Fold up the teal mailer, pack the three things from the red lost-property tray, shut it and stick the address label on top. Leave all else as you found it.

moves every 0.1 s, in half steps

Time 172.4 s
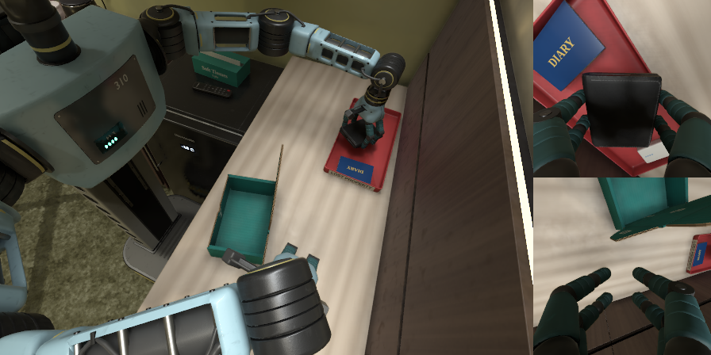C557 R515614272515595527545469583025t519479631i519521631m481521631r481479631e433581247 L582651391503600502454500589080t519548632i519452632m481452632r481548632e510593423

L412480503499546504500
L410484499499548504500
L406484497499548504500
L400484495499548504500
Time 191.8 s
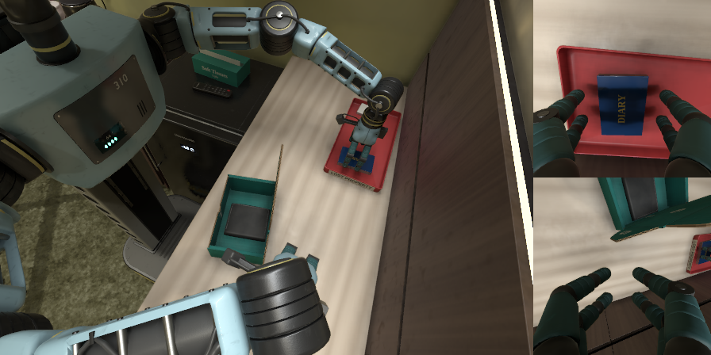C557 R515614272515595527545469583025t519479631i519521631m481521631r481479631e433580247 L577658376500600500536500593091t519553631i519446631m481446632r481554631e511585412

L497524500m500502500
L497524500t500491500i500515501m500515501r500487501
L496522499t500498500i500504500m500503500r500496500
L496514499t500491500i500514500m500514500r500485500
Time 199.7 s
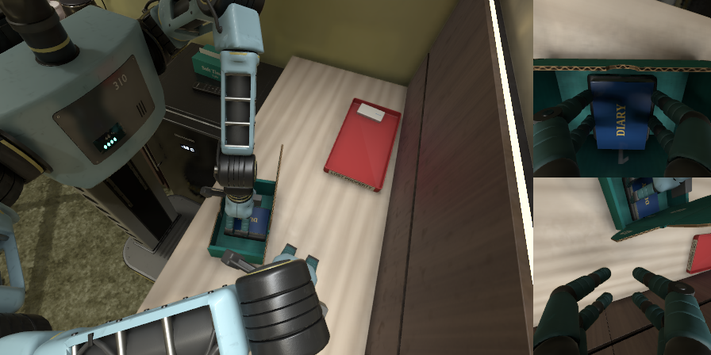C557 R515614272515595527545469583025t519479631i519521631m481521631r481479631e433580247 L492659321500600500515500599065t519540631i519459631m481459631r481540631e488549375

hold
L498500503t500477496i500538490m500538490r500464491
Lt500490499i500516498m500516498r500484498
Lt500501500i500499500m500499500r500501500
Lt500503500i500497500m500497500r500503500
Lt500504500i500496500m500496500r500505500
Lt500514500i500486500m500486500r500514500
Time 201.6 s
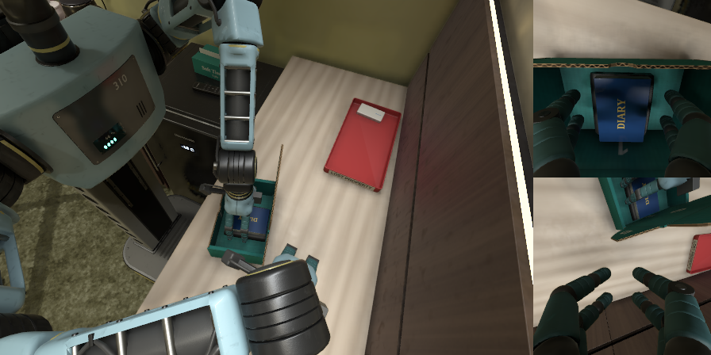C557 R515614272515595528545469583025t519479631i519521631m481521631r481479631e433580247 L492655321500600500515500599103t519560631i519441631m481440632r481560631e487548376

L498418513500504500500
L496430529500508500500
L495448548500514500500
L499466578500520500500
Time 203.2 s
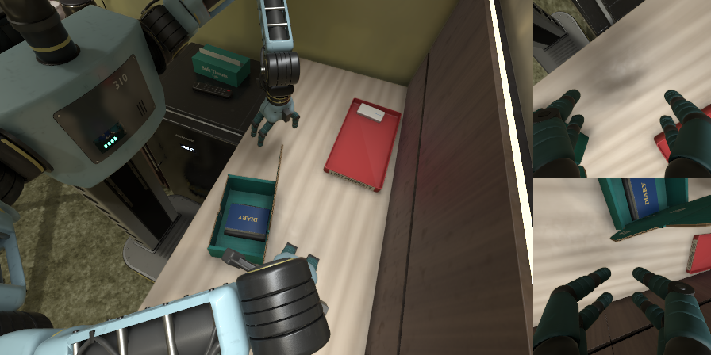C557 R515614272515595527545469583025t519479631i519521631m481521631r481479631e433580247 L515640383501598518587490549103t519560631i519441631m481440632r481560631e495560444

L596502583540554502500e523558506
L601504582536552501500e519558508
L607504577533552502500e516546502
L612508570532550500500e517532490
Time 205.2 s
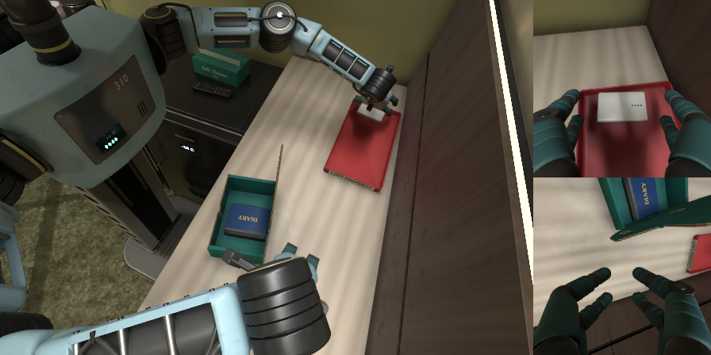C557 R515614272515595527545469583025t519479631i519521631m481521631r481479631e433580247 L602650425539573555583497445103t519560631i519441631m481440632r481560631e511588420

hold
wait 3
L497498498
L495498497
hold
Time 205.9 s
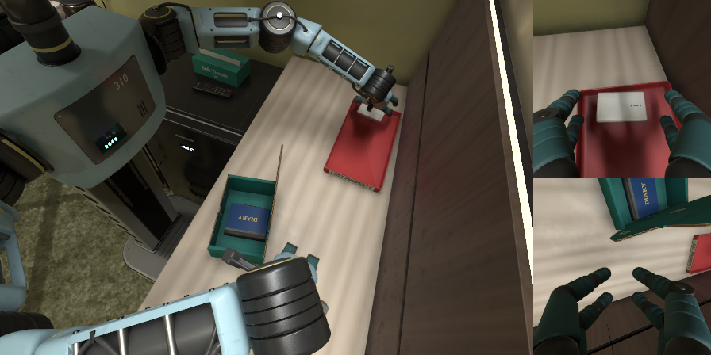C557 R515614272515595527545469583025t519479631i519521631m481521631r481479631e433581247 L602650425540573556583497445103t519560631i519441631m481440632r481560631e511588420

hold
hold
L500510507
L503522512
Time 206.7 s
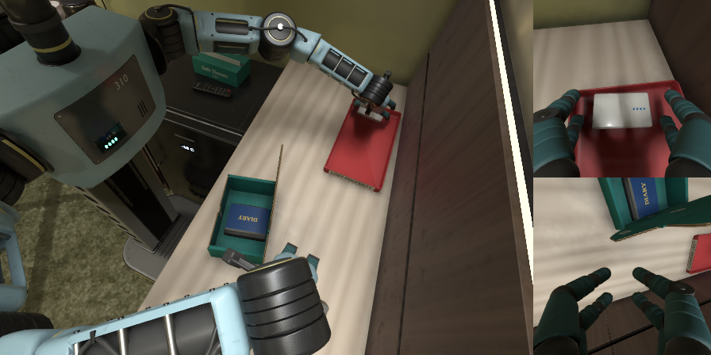C557 R515614272515595527545469583025t519479631i519521631m481521631r481479631e433581247 L604656427539573556583497445103t519560631i519441631m481440632r481560631e511593417

L498522503
L498522503
L496514502
hold
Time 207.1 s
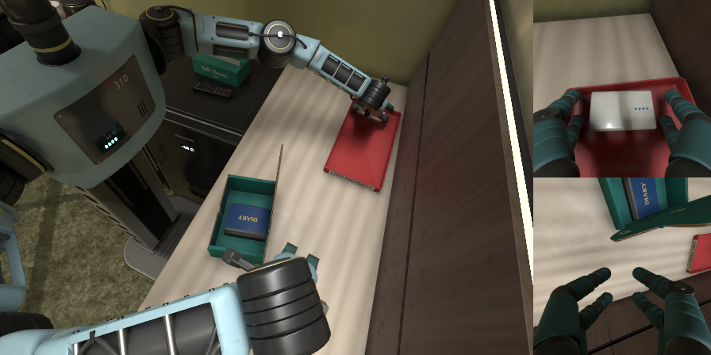C557 R515614272515595527545469583025t519479631i519521631m481521631r481479631e433581247 L604660428540573556583497445103t519560631i519441631m481440632r481560631e511596415

hold
L496498499
hold
L496498499
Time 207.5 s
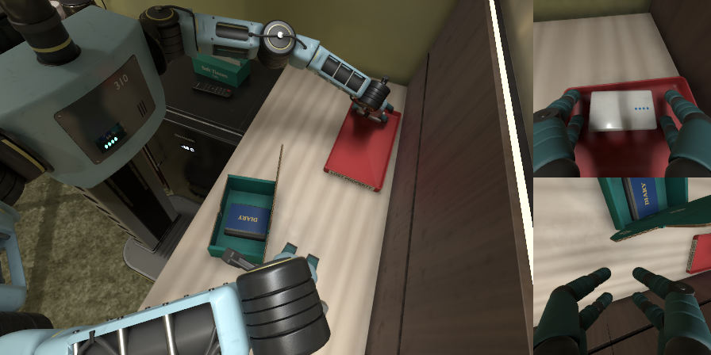C557 R515614273515595527545469583025t519479631i519521631m481521631r481479631e433581247 L604661428540573556583497445103t519560631i519441631m481440632r481560631e511596415

Lm500504500r500496500
Lm500507501r500492501
Lm500507501r500492501
Lm500507500r500492500
Lm500506500r500493500
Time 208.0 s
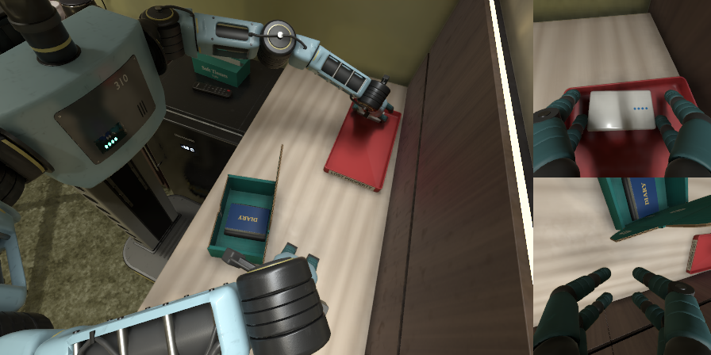C557 R515614272515595527545469583025t519479631i519521631m481521631r481479631e433581247 L604661428540573556583497445103t519560631i519441631m481447632r481552632e511596415

Lm500507500r500492500
Lm500509500r500489500
Lm500510501r500487501
Lr500488501
Lm500511501r500489501
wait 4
L493494500
hold
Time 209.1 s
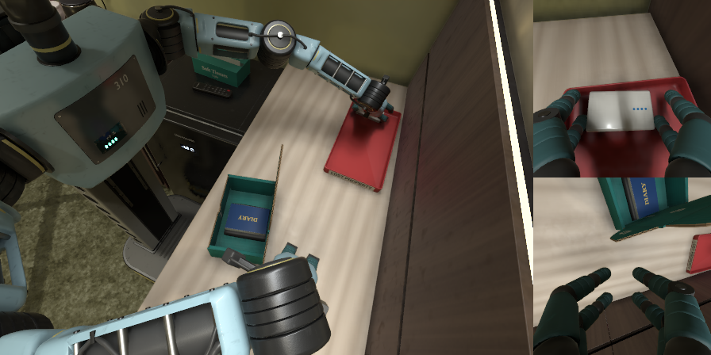C557 R515614272515595527545469583025t519479631i519521631m481521631r481479631e433581247 L604661428540573556583497445103t519560631i519441631m481447631r481550631e511596415

hold
hold
hold
L485492477500496500500
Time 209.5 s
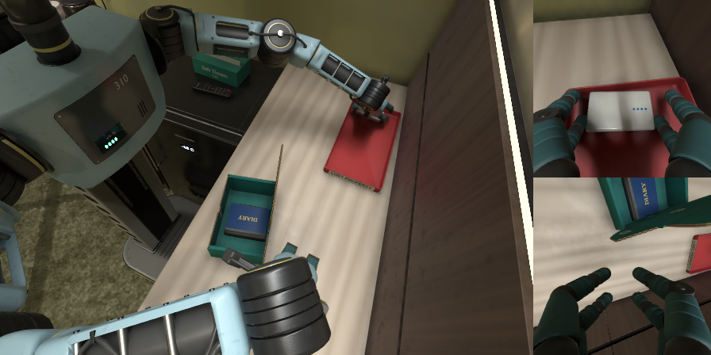C557 R515614272515595527545469583025t519479631i519521631m481521631r481479631e433581247 L604660428540573556583497445103t519560631i519441631m481447631r481550631e511596416

L475488453499492502500
L463486427497490500500
L456486414496488502500
L451490406493486503500
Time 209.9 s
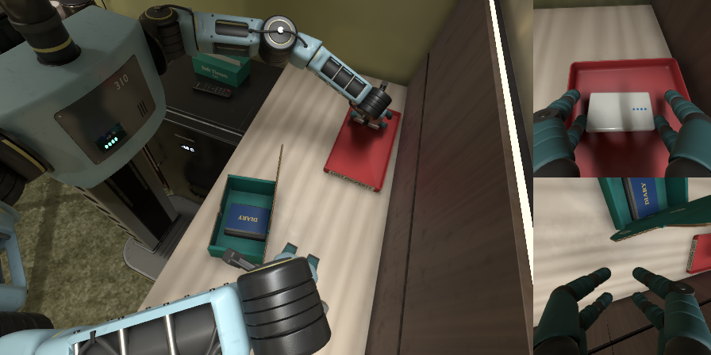C557 R515614272515595527545469583025t519479631i519521631m481521631r481479631e433581247 L599659417536574556586497449103t519560631i519441631m481447631r481550631e511593414

L451494404491484506500
L454496403487484508500
L453498405483484510500
L455500411475484511500
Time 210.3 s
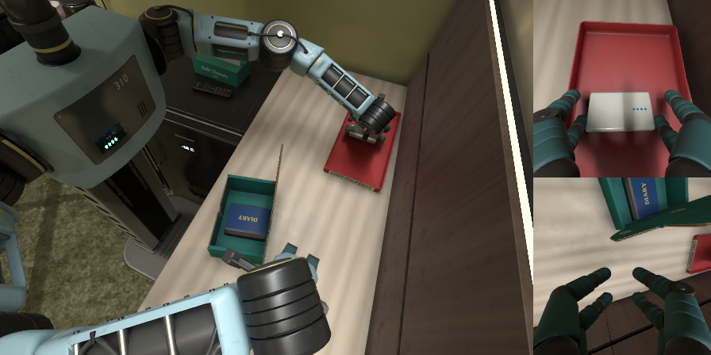C557 R515614272515595527545469583025t519479631i519521631m481521631r481479631e433580247 L591659398527580553591497459103t519560631i519441631m481447631r481550631e511592407

L460502422470486515500
L467504440464488516500
L472506453461490517500
L480508469458492517500
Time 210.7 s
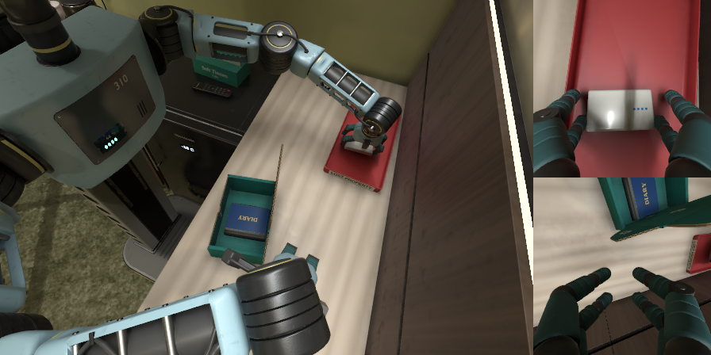C557 R515614272515595527545469583025t519479631i519521631m481521631r481479631e433580247 L585660387516592536594497466103t519560631i519441631m481447631r481550631e511592405

L487510481458496517500
L491510491457498516500
L492510497458498514500
L494506501461498514500
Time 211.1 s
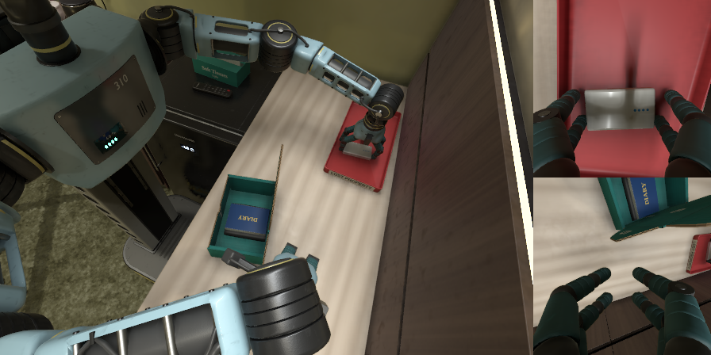C557 R515614272515595527545469583025t519479631i519521631m481521631r481479631e433581247 L584662384506599512595498468103t519560631i519441631m481447631r481550631e511594409

L494506501466498513500
L496504502477500508500
hold
hold
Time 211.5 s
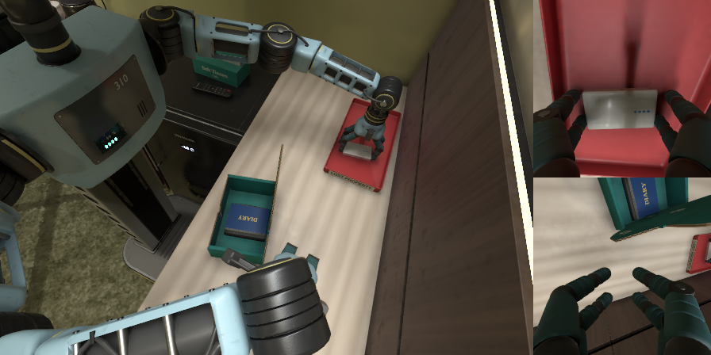C557 R515614272515595527545469583025t519479631i519521631m481521631r481479631e433581247 L584663384502600499595498469103t519560631i519441631m481447631r481550631e511595410

hold
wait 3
L493498503
hold
hold
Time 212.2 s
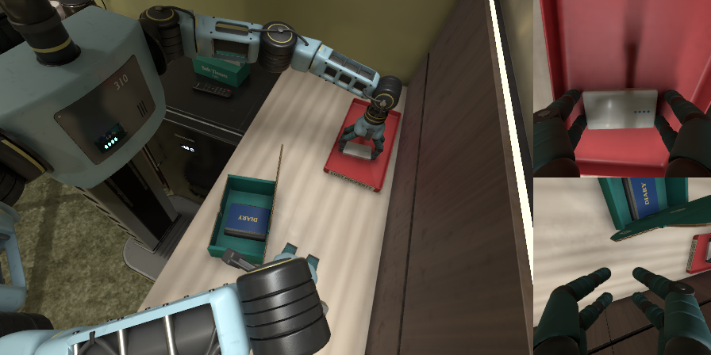C557 R515614272515595527545469583025t519479631i519521631m481521631r481479631e433581247 L584663384502600499595498469103t519560631i519441631m481447631r481550631e511595411

hold
L496500499500500503500t499494500i500505500m500499500r500501500
L494500498502498504500t499488500i500511500
Lt500488500
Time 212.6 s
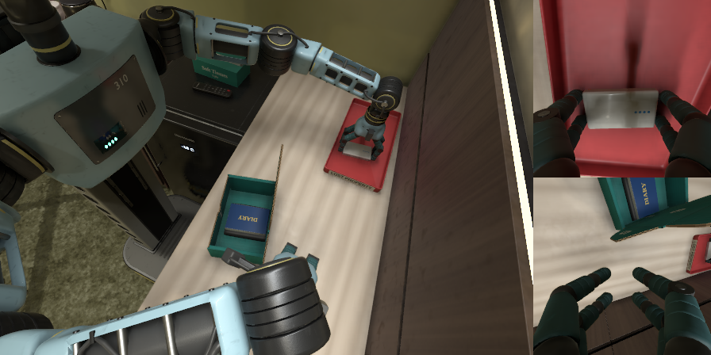C557 R515614272515595527545469583025t519479631i519521631m481521631r481479631e433581247 L584664384500600500595500469090t518552631i519446632m481445631r481552631e511596408

L493498500t500495500i500499500m500502500
L493498503500500500500t500495501i500511502m500515501r500485501
Lt500483501i500532501m500533499r500466498
Lt500471499i500549495m500548494r500452492
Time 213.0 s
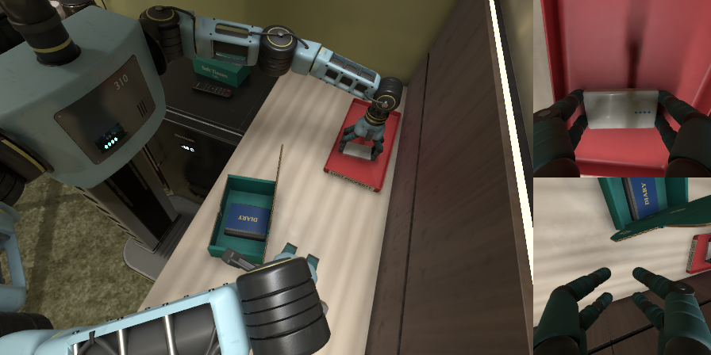C557 R515614272515595527545469583025t519479631i519521631m481521631r481479631e433580247 L584664384500600500595500469086t519550631i519447632m481448631r481550631e511596408

L494494501i500548494m500547493r500452491
L494480501
L494462501
L494450501
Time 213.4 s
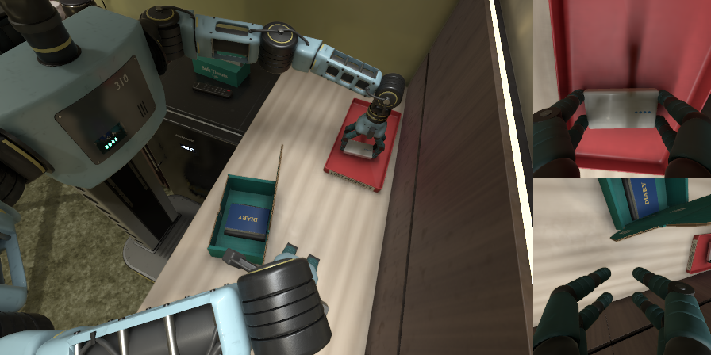C557 R515614272515595527545469583025t519479631i519521631m481521631r481479631e433581247 L584660384500600500595500469085t519549631i519448632m481449631r481550631e511595409

L487448501500498500500
L468452504500490500500
L440458504499482502500
Re503500502 L408464508499472502500e479464615
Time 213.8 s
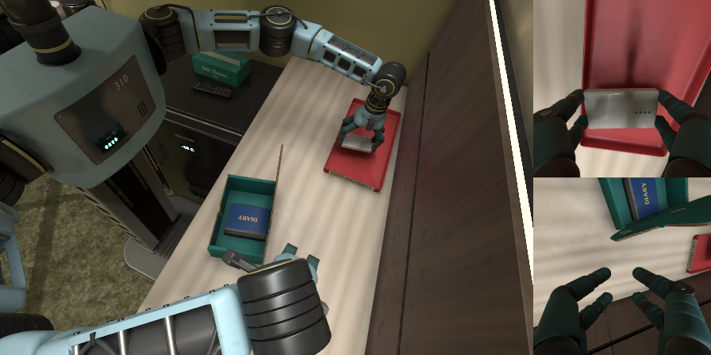C557 R515614272515595527545469583025t519479631i519521631m481521631r481479631e433581247 L578652385500600500597500476085t519549631i519448632m481449631r481550631e511590419

L385470509499464502500
L371474506499458502500
L367476504499456502500
L370476500500456503500
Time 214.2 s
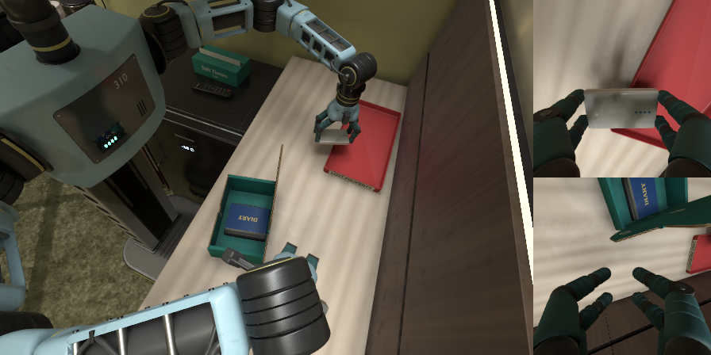C557 R515614273515595527545469583025t519479631i519521631m481521631r481479631e433580247 L557648386501600500600499500085t519549631i519448632m481449631r481550631e504585439

L372476497500456503500
L374478494499454504500
L377480491499454504500
L381482484500454503500
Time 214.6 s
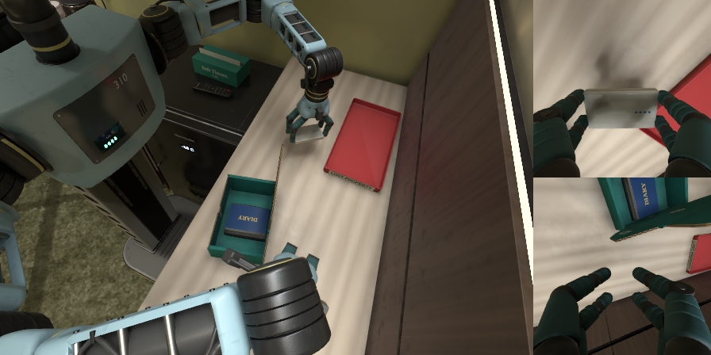C557 R515614273515595527545469583025t519479631i519521631m481521631r481479631e433580247 L536644384501600500596499527085t519549631i519448632m481449631r481550631e498585450

L387482476500454503500
L393486463500454503500
L400488451499454502500e509486487
L403490440499456502500
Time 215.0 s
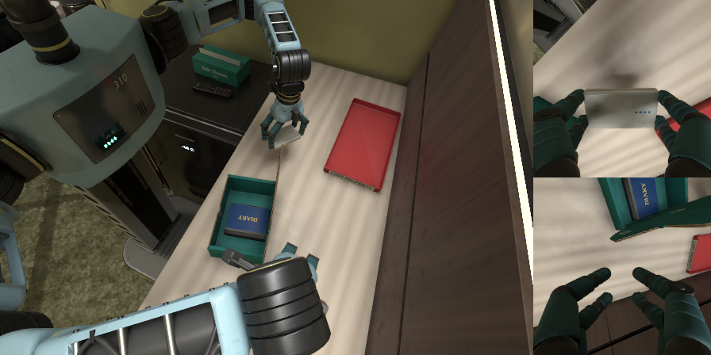C557 R515614273515595527545469583025t519479631i519521631m481521631r481479631e433580247 L518642378501600500585499553085t519549631i519448632m481449631r481550631e496584452

L404490431499456502500
L405492427500454503500
L406494421500454503500
L416496415499454502500
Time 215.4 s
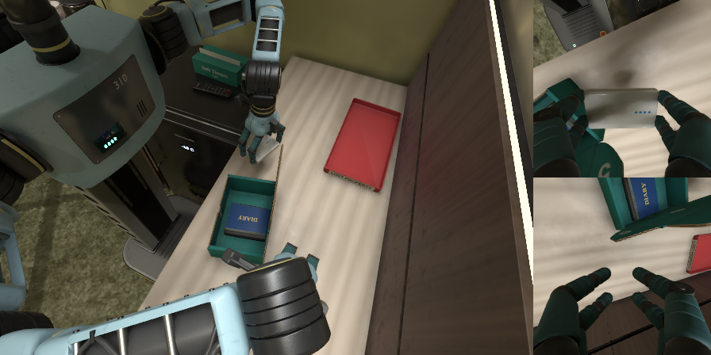C557 R515614272515595527545469583025t519479631i519521631m481521631r481479631e433581247 L502641365501600501568499574085t519549631i519448632m481449631r481550631e502581443

L429498407499456502500
L449502395499456502500
L464502386498460503500e529472373
L470504397498470503500e498394376
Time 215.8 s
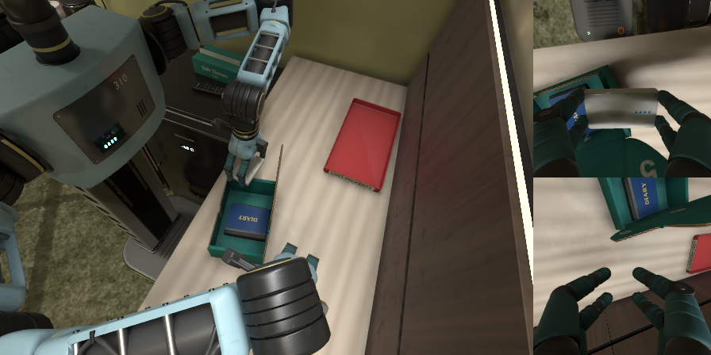C557 R515614272515595527545469583025t519479631i519521631m481521631r481479631e433581247 L494642347500600501547499588085t519549631i519448632m481449631r481550631e509578424

L488502427497476500500e467350398
L502500452497478498500e455366421
L506498460497480498500e456404434
L503500461498484499500e459432434
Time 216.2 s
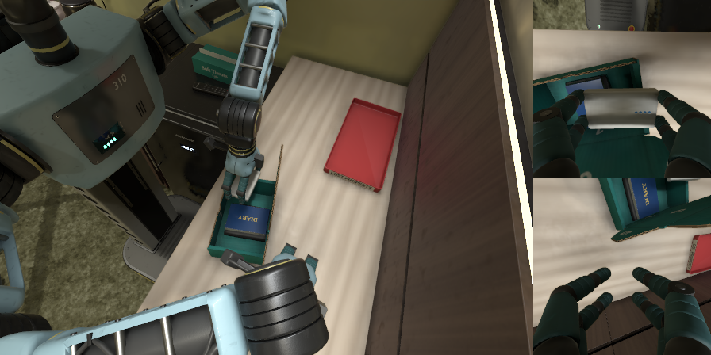C557 R515614272515595527545469583025t519479631i519521631m481521631r481479631e433580247 L493642338500600500537500593085t519549631i519448632m481449631r481550631e504556408

L501502457500484500500e460444429
L501504440500478500500e451450411
L501504422498472499500e443460398
L503504426498472499500e449474407
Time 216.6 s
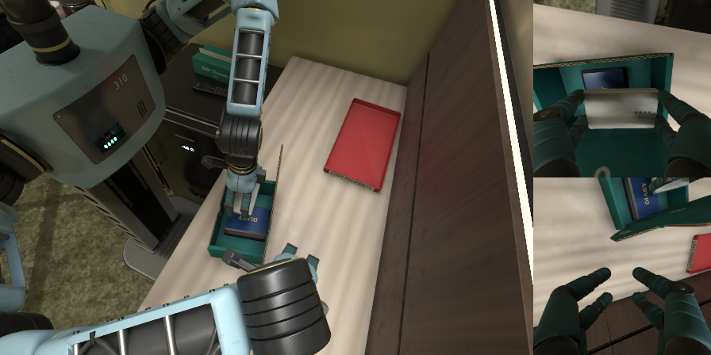C557 R515614272515595527545469583025t519479631i519521631m481521631r481479631e433580247 L494643326500600501523499597085t519549631i519448632m481449631r481550631e495547393

L505504442497478498500e463490432
L503502468e479498460
hold
hold
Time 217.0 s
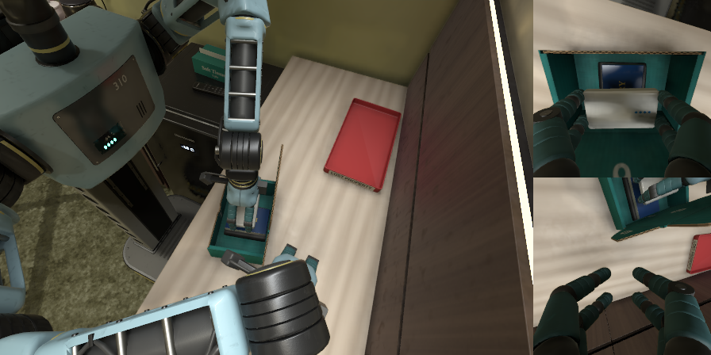C557 R515614272515595527545469583025t519479631i519521631m481521631r481479631e433581247 L494644320500600500516500599085t519549631i519448632m481449631r481550631e490545384

L498498503
hold
hold
hold
L500500503i500546494r500452491
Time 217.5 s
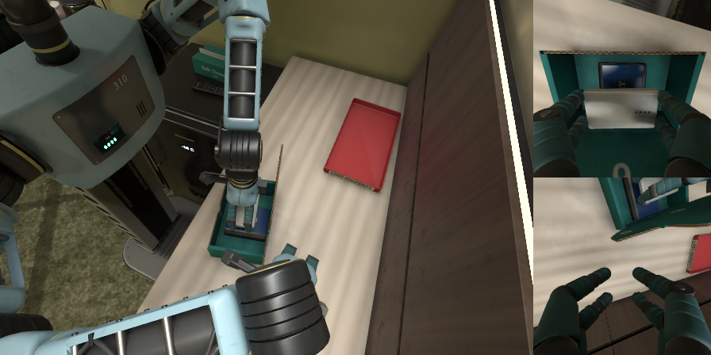C557 R515614272515595527545469583025t519479631i519521631m481521631r481479631e433581247 L494644320500600500516500599085t519549631i519448632m481449631r481550631e490545384

L502500504
hold
hold
hold
L503508502
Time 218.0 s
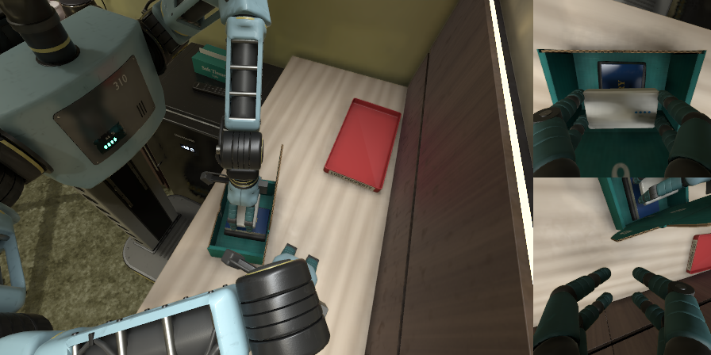C557 R515614272515595527545469583025t519479631i519521631m481521631r481479631e433581247 L495644321500600500516500599085t519549631i519448632m481449631r481550631e490545384

L507520500500498500500
L507534500
L504544501
L500544503
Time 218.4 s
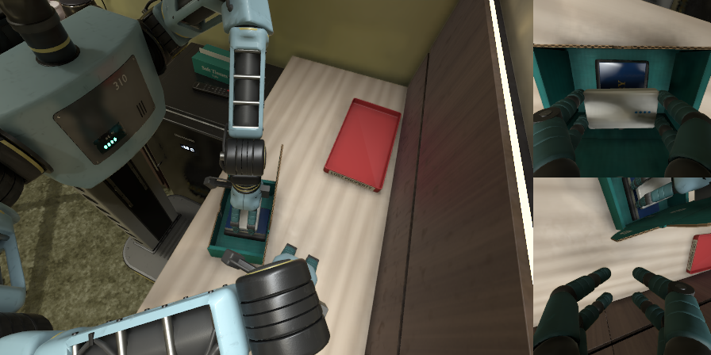C557 R515614272515595527545469583025t519479631i519521631m481521631r481479631e433581247 L496648320500600500515500599085t519549631i519448632m481449631r481550631e491548382

L499536502
L496528502
L498522503e499510484
hold
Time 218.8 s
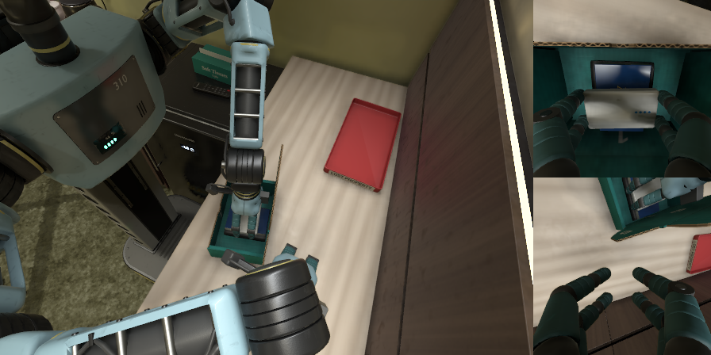C557 R515614272515595527545469583025t519479631i519521631m481521631r481479631e433581247 L496655320500600500515500599085t519549631i519448632m481449631r481550631e492551379

L499506502
L499500502
hold
hold
R498496503495484494500 Lt500485500i500524500m500524500r500475499
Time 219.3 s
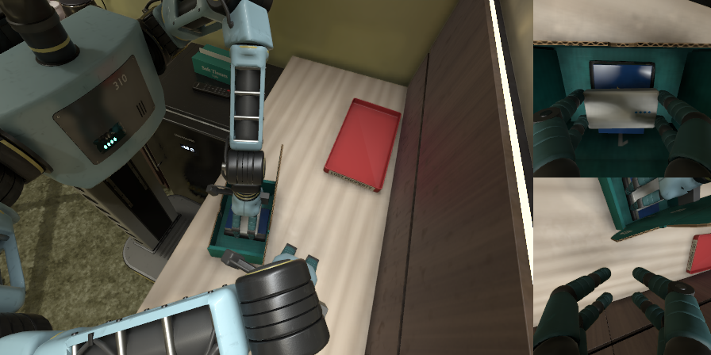C557 R515614272515595527545469583025t519479631i519521631m481521631r481479631e433581247 L496656320500600500515500599085t519549631i519448632m481449631r481550631e491551378

R498492503488466486500 Lt500501500i500501500m500501500r500501500
R495488504481448479500 Lt500502500i500498500m500498500r500502500
R495486504477436477500 Lt500504500i500496500m500496500r500504500
R495484504475430473500 Lt500507500i500493500m500494500r500506500
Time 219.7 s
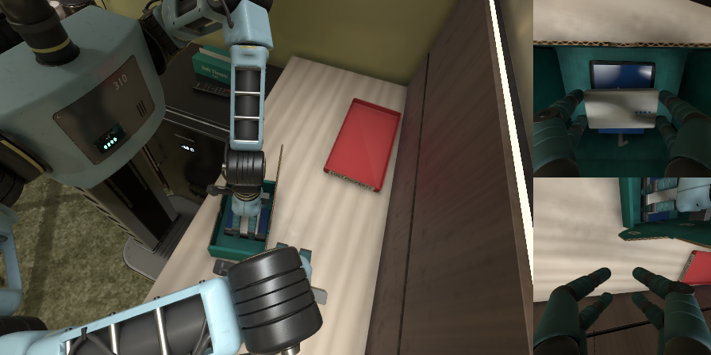C557 R515613272518595524524472593025t519479631i519521631m481521631r481479631e432580246 L496656320500600500515500599090t519552631i519445632m481447631r481553631e491551378

R495484504475428473500 L498496503t500508500i500493500m500494500r500506500
R495484504475428473500 L495476504t500505500i500497499m500497500r500504500
R495486504475428473500e483494490 L491452506500502500500t500501500i500501499
R495486504474428471500e481494489 L481428513500506500500
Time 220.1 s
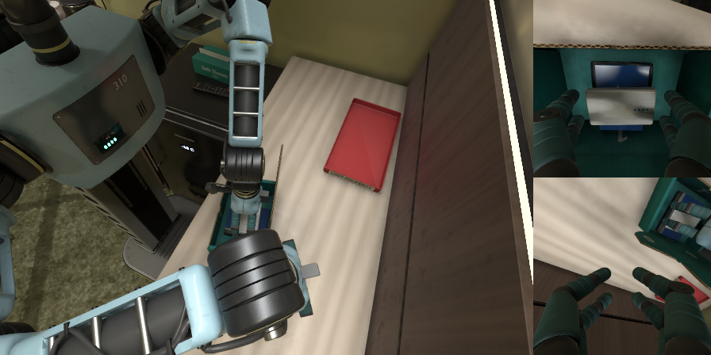C557 R514610272526595519473489596025t519479631i519521631m481521631r481479631e429580245 L495653320500600500515500599103t519559631i519440631m481441631r481559631e491549380

R494484505474428471500 L471414523500512500500
R494486505474430474500 L464410540498528496500
R495486504477436477500 L464414553496542492500
R498488503481448479500 L470428560493554490500
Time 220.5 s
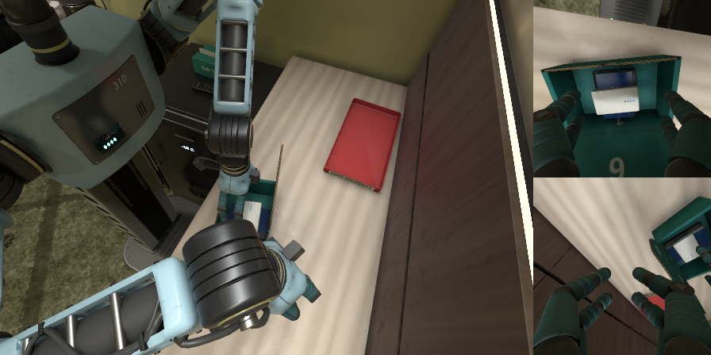C557 R514608272533593517435509576025t519479631i519521631m481521631r481479631e426580243 L490638326503600498529501596101t519559631i519441631m481441631r481559631e487539390

R498492503486460485500 L476442561492558487500
R498496503491476491500 L482456556492554487500
L486468547492548487500
L492480531496532492500
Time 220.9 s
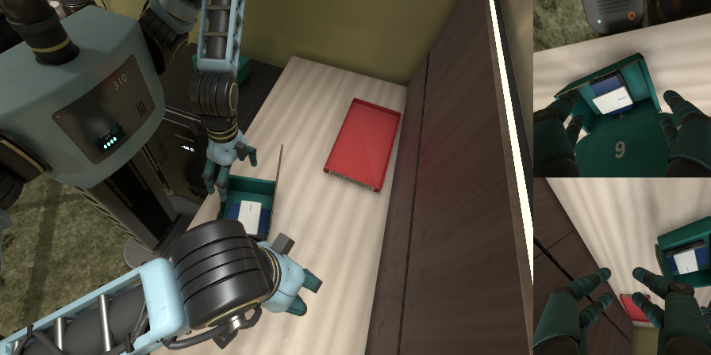C557 R514607273537591517424519562025t519479631i519521631m481521631r481479631e424581242 L487629335509599490558503581101t519559631i519441631m481441631r481559631e484534405

hold
hold
hold
hold
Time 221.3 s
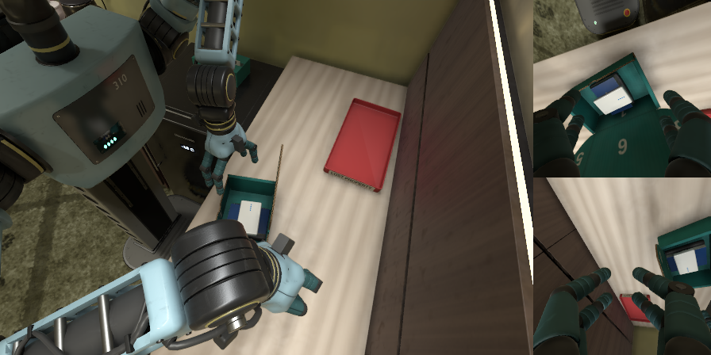C557 R514607273537591517424519562025t519479631i519521631m481521631r481479631e424581242 L487628337510599489564502577101t519559631i519441631m481441631r481559631e484534408

hold
hold
R498498503
R499496504
hold
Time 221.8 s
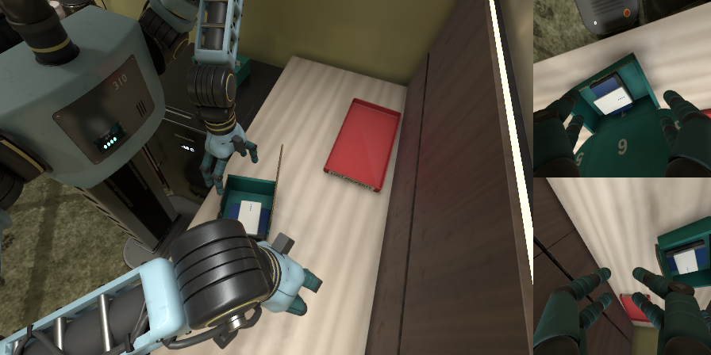C557 R514607273537591517424519562025t519479631i519521631m481521631r481479631e424581242 L487628337510599489564502577101t519559631i519441631m481441631r481559631e484534408

hold
R498498503
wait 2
B499497503
B494488514
